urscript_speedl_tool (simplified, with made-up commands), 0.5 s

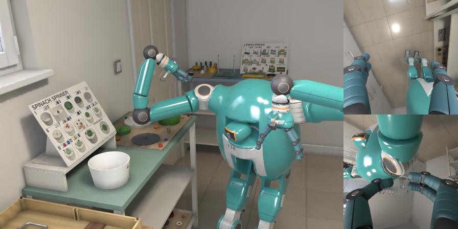R 69 413 1671, 77 63 10, -26 17 95, 27, tips 0 -23 129, 12 21 131, -12 21 131. L 345 541 1115, 0 100 0, -81 0 59, 126, tips 0 75 145, 12 -74 147, -12 -74 147. Base. Camera 775, -2 33 94, 100 5 0

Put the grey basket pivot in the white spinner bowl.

right: speedl(in_tool([0.086, 0.152, -0.032, -0.71, -0.29, -1.97]), a=5)
right: rq_move(201)
right: set_thumb([0.000, 0.000, 0.000])
right: set_index([0.000, 0.000, 0.000])
right: set_middle([0.000, 0.000, 0.000])
left: speedl(in_tool([0.000, 0.000, 0.000, 0.00, 0.00, 0.00]), a=5)
left: rq_move(0)
left: set_thumb([0.000, 0.000, 0.000])
left: set_index([0.000, 0.000, 0.000])
left: set_middle([0.000, 0.000, 0.000])
set_base([0.000, 0.000, 0.000])
